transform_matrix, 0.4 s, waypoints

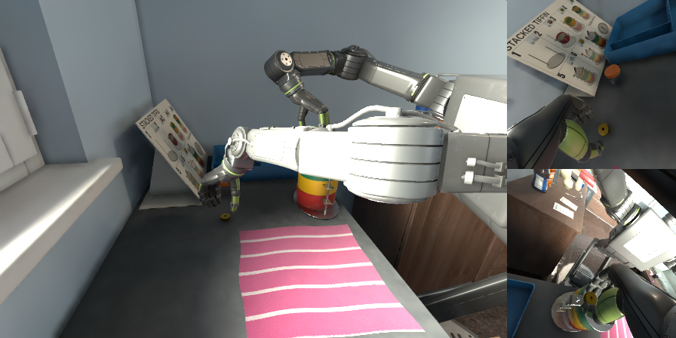R 417 -194 201, 0 0 -100, -100 7 0, 20, tips 15 30 124, 21 64 125, 4 66 125, -12 60 122, -27 61 109. L 639 14 58, -1 0 -100, -87 50 1, 44, tips 15 -18 124, 21 -76 125, 4 -77 125, -13 -77 122, -28 -79 109. Base. Camera 456 565 420, 17 -90 -41, -98 -18 -1
right matrix: -0.068 -0.998 -0.002 0.417 -0.998 0.068 0.000 -0.194 0.000 0.002 -1.000 0.201; gripper: 0.020; thumb: 0.015 0.030 0.124; index: 0.021 0.064 0.125; middle: 0.004 0.066 0.125; ring: -0.012 0.060 0.122; little: -0.027 0.061 0.109
left matrix: -0.495 -0.869 -0.005 0.639 -0.869 0.495 0.005 0.014 -0.002 0.007 -1.000 0.058; gripper: 0.044; thumb: 0.015 -0.018 0.124; index: 0.021 -0.076 0.125; middle: 0.004 -0.077 0.125; ring: -0.013 -0.077 0.122; little: -0.028 -0.079 0.109
base: 0.000 0.000 0.000

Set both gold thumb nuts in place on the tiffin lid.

right matrix: -0.068 -0.998 -0.002 0.417 -0.998 0.068 0.000 -0.193 0.000 0.002 -1.000 0.201; gripper: 0.005; thumb: 0.016 0.044 0.121; index: 0.020 0.057 0.124; middle: 0.005 0.060 0.123
left matrix: -0.492 -0.870 -0.009 0.641 -0.870 0.492 -0.003 0.004 0.007 0.007 -1.000 0.019; gripper: 0.043
